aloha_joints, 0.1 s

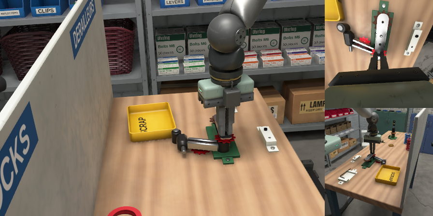R joints 34 41 50 110 -42 50 -62, 520 38 62, 0 -1 -100, -98 -19 0, 6. Torso joints 495. Camera 662 826 529, 0 -89 -46, -100 4 -6
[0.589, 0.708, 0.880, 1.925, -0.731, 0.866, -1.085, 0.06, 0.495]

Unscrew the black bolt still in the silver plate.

[0.661, 0.769, 0.991, 1.927, -0.825, 0.914, -1.486, 0.00, 0.495]
